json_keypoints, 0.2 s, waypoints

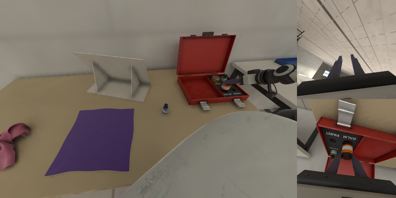R 262 -799 99, 66 -33 -67, 45 89 0, 44. L 189 857 318, -2 79 -61, -77 -41 -49, 36. Base. Head -38 45. Camera 134 -50 504, 56 -44 -70, -62 -79 0
{"right": {"points": [182.6, -759.2, 179.2, 247.9, -827.7, 98.9, 276.6, -770.9, 99.0]}, "left": {"points": [191.8, 762.1, 391.6, 167.7, 845.3, 304.0, 210.6, 868.1, 331.6]}, "base": [0.0, 0.0, 0.000], "head": [-0.663, 0.778]}

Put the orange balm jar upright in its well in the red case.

{"right": {"points": [182.5, -759.3, 175.3, 249.5, -824.8, 95.0, 275.1, -773.9, 95.0]}, "base": [-0.1, 0.0, 0.000], "head": [-0.661, 0.778]}
